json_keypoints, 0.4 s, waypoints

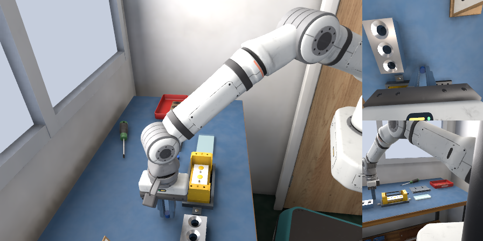R 548 488 823, 0 -1 -100, 96 29 0, 14. Camera 318 852 1371, 38 -76 -54, -90 -43 -3
{"arm": {"points": [548.1, 488.9, 942.8, 531.2, 483.3, 822.9, 564.2, 493.1, 822.7]}}

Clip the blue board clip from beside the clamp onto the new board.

{"arm": {"points": [531.3, 436.1, 1008.9, 521.1, 432.4, 889.0, 540.5, 438.2, 888.9]}}
